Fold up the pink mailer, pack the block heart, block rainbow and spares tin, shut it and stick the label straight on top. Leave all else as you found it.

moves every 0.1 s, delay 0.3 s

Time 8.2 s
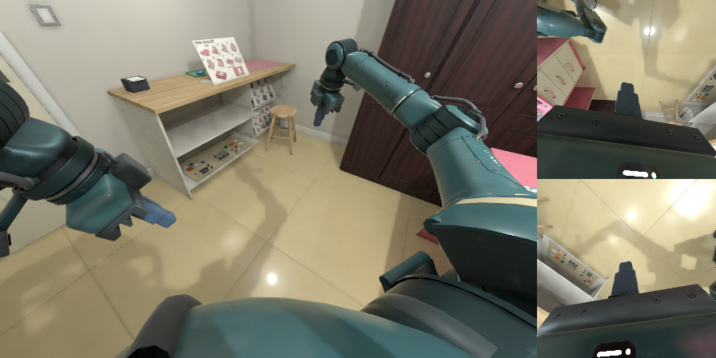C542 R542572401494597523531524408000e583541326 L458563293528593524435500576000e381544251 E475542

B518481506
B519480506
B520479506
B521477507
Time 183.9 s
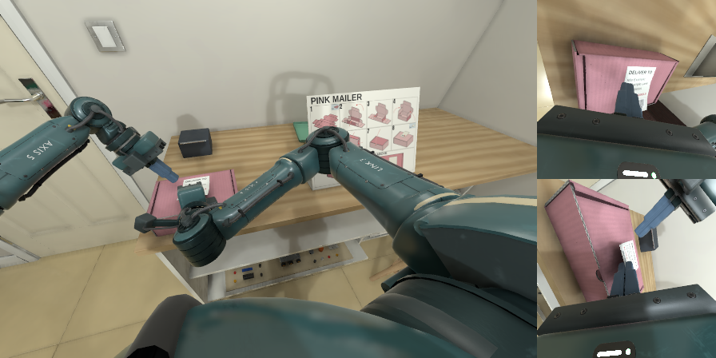C542 R450587329457541580489409541000e532553332 L435585343551585507583448522000e395551267 E475542

L507517502
L501513500
hold
hold
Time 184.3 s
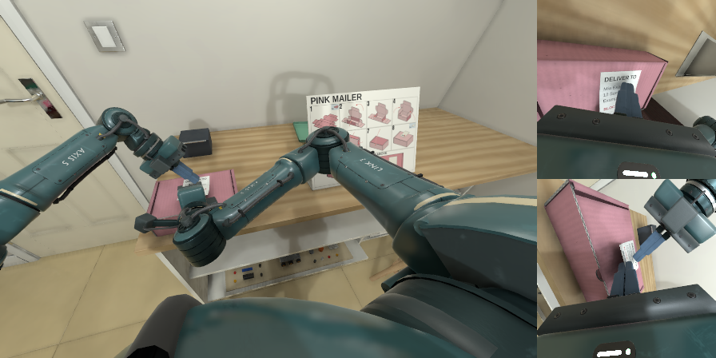C542 R450587329457541580489409541000e532553332 L446590347557582508579443522000e401555270 E475542

R499500500500500500513
hold
hold
R500500499
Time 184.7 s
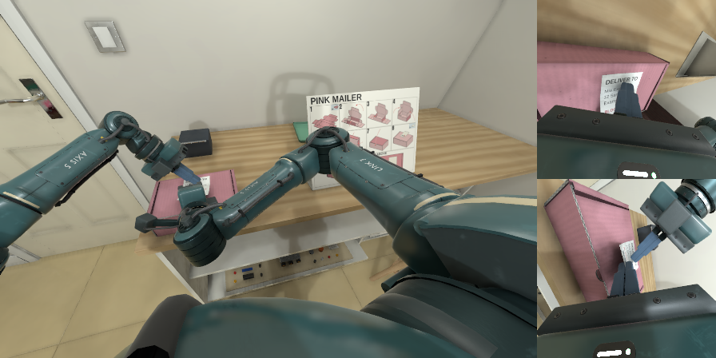C542 R450587330457541580489409541000e532553332 L446590347557581509579442521000e401556270 E475542

R502500496
R506500489e497498500
R510499483499499500500
R511497483497498500500
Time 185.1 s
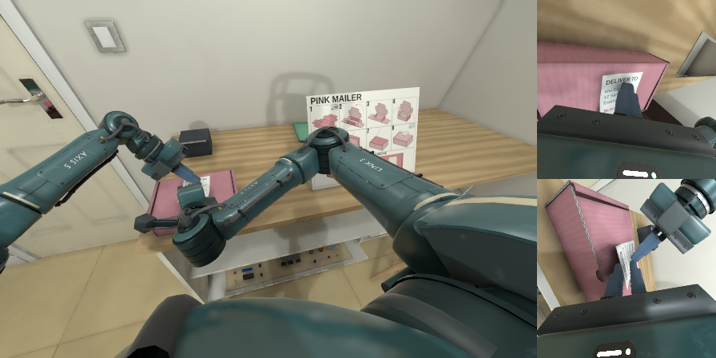C542 R450587329457541580489409541013e531553332 L446590347557581509579442521000e401556270 E475542

R513496485493497501500 L500502500
R514494488489494501500 L500493500
R515492489487492501500 L502489490
R515490489486491502500 L507491473
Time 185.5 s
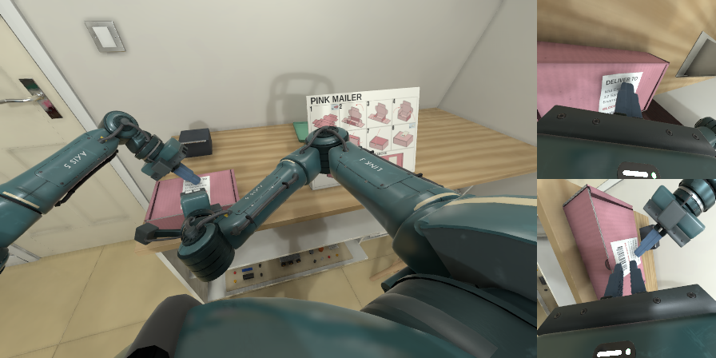C542 R453586323456542579489410542013e531553332 L446590347557581509579442521000e400556270 E475542

R512492490489493502500 L507502470
R506496495495496501500 L504514483
L501517496
hold
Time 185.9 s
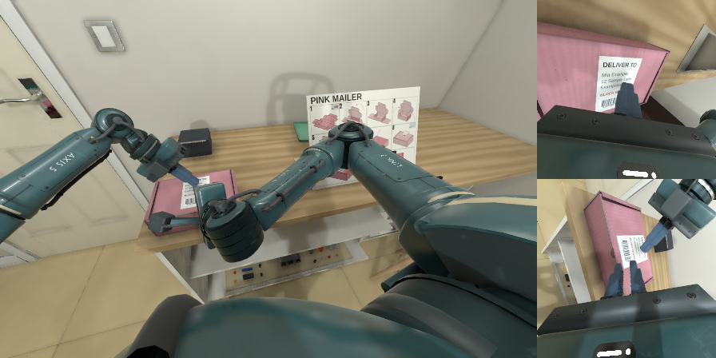C542 R459583318447554565485419556013e543552334 L448587342557582508579443521000e397556266 E475542

L499501500
L499492500
L502488491
L507490474e484496485
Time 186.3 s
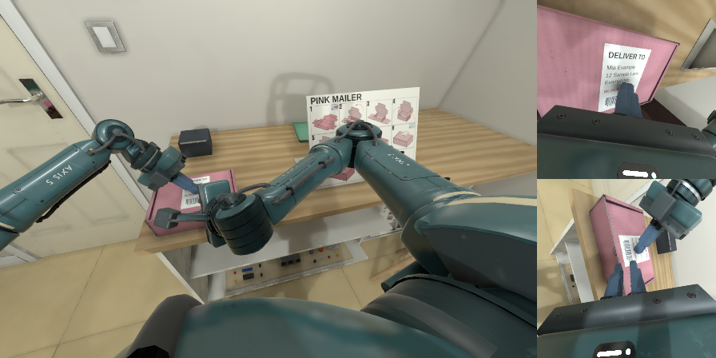C542 R461581317444557561484421559013e547551335 L449591338557582509579442521000e394559263 E475542

L508500470e483502481
L504507483
L501512496
L500513500
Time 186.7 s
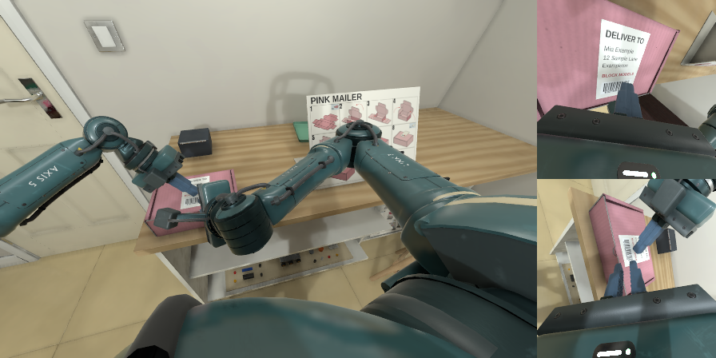C542 R461582317445557561484421559013e547551334 L451587331557582508579443521000e391557261 E475542

L500510500
L500507500
L500497500
L500479500
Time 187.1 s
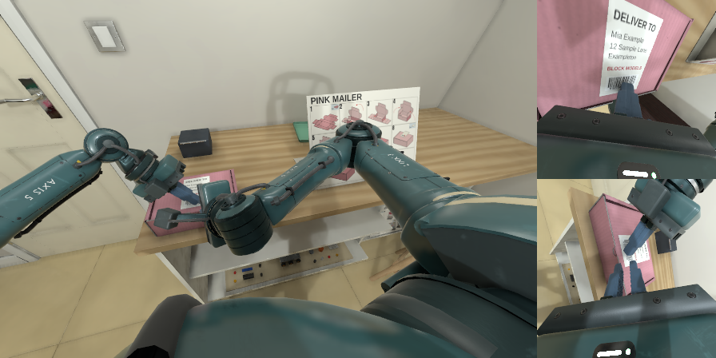C542 R461582317445557561484421559013e547551334 L451591328557582508579443521000e389560257 E475542

L500471501
L500481500
L500495500
hold
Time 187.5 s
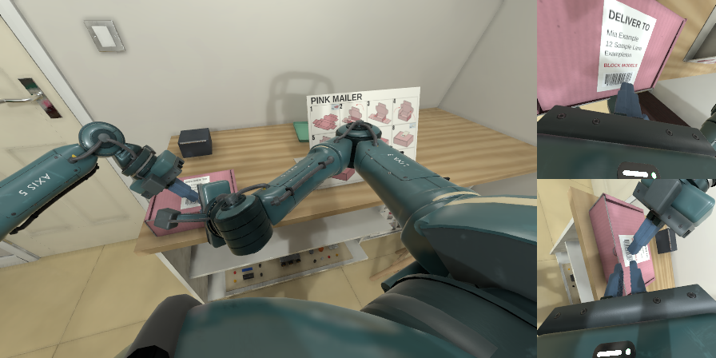C542 R461582317445557561484421559013e547551334 L452586328557582508579443521000e389558258 E475542

hold
R508495503495500498540 L480490493499500503540
R516490507490500497540 L459481486498500507540
R519487508488500497540 L449476482498500508540
R520488507488500497533 L449476482498500509540
